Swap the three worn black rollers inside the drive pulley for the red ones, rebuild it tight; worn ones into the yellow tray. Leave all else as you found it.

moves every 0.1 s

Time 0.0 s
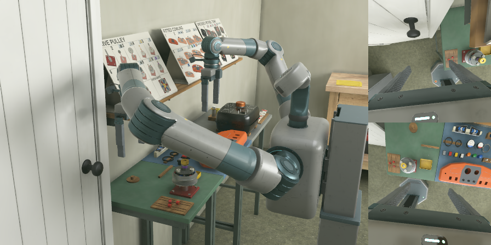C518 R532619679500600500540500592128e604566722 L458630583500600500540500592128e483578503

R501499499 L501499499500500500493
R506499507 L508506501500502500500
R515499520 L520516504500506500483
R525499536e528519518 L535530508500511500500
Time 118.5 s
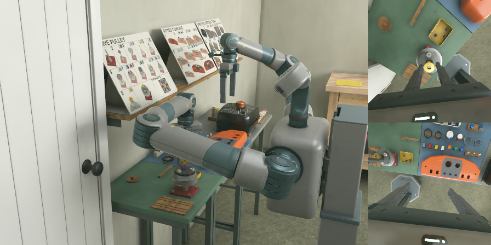C518 R555619712500600500540500592128e629585735 L505671645500600500594500535044e475607565

L500499499500434500500e503486499
L500499499500425500500
L501498499500423501500
L501499499500422500500
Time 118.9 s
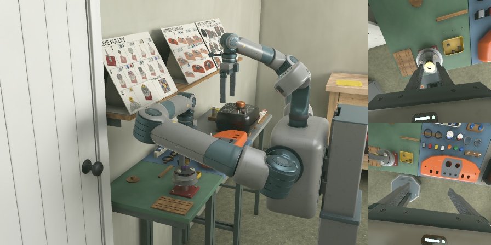C518 R555619712500600500540500592128e629585735 L505671645500600499540500592044e476602565

L501499499500421500500e506482500
L500499499501421500500
L500499498501421501500
L501498498500421501500
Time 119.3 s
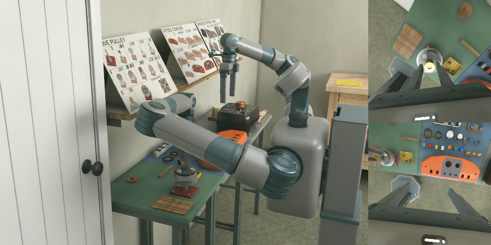C518 R555619712500600500540500592128e629585735 L505671645500600500465500594044e478596565

L501499498500421500500e509479501
L500499499500421500500
L500499499501421500500
L500499499501421500500
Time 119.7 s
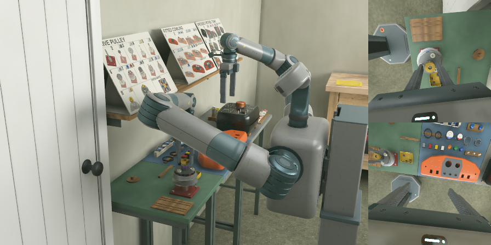C518 R555619712500600500540500592128e629585735 L505671645500600499403500523044e481589565

L501499499501421500500e513475502
L501499499500421500500
L501498499500422500500
L501499499500422500500
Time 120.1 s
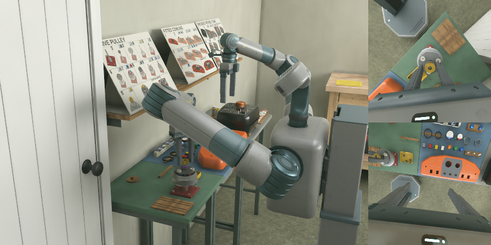C518 R555619712500600500540500592128e629585735 L505671645500600500420500440044e486580565

L500498498500421501500e521472506
L500499498500421501500
L500499498500421500500
L500499499500421500500
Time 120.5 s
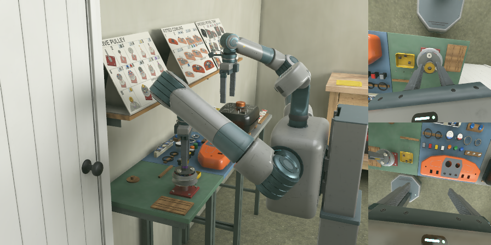C518 R555619712500600500540500592128e629585735 L505671645500600500494500400044e493571567

L500499499500421500500e529471512
L500499499500425500500
L500498499500446500500
L501498498500469500500
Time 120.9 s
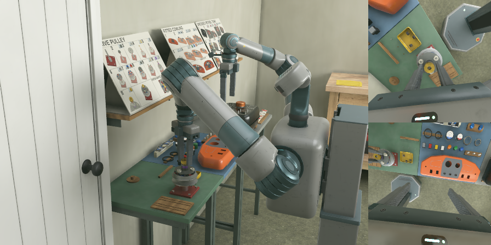C518 R555619712500600500540500592128e629585735 L505671645500600500569500427044e502562570

L500499498
hold
hold
hold
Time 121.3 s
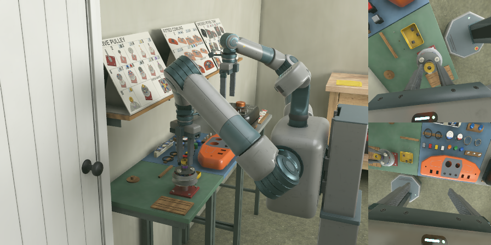C518 R555619712500600500540500592128e629585735 L505671645500600500576500435044e503561571

L501499499500525500460
L501499499500549500460
L501499499500569500462
L501499498500576500500
